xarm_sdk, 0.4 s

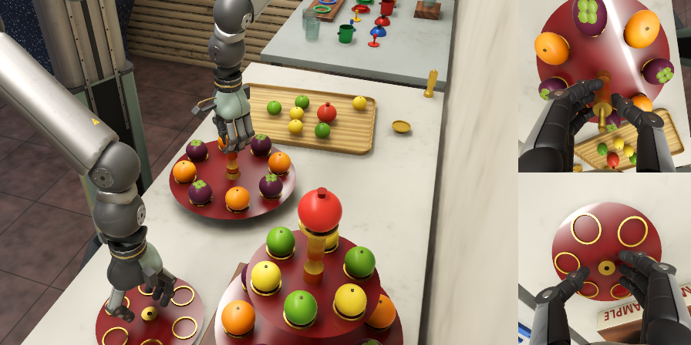R 604 -333 845, 0 0 -100, -5 100 0, 43, tips 0 -32 145, 23 29 146, 0 29 146, -23 29 146. L 444 39 941, 0 0 -100, -99 12 0, 21, tips 0 17 144, 23 -11 145, 0 -21 147, -23 -12 145. Base. Camera 1129 -557 1585, -55 55 -63, 71 70 0
right.set_servo_cartesian([603.8, -332.8, 845.4, 179.9, -0.2, -177.0])
right.set_gripper_position(292)
right.move_thumb(0.0, -31.9, 144.8)
right.move_index(23.0, 29.1, 146.5)
right.move_middle(0.0, 29.1, 146.4)
right.move_ring(-23.0, 29.1, 146.4)
left.set_servo_cartesian([443.9, 38.9, 940.8, 179.8, -0.3, -96.7])
left.set_gripper_position(141)
left.move_thumb(0.0, 17.3, 144.4)
left.move_index(23.0, -11.1, 145.2)
left.move_middle(0.0, -21.3, 147.3)
left.move_ring(-23.0, -11.8, 145.1)
base.move(0.0, 0.0, 0.0)

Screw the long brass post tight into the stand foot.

right.set_servo_cartesian([603.7, -332.7, 845.5, 180.0, -0.2, -177.0])
right.set_gripper_position(291)
right.move_thumb(0.0, -31.4, 144.7)
right.move_index(23.0, 28.8, 146.8)
right.move_middle(0.0, 28.8, 146.8)
right.move_ring(-23.0, 28.8, 146.8)
left.set_servo_cartesian([445.0, 38.4, 941.1, 180.3, -0.3, -135.6])
left.set_gripper_position(38)
left.move_thumb(0.0, 4.5, 139.4)
left.move_index(23.0, -8.1, 144.0)
left.move_middle(0.0, -7.8, 143.3)
left.move_ring(-23.0, -8.4, 144.1)
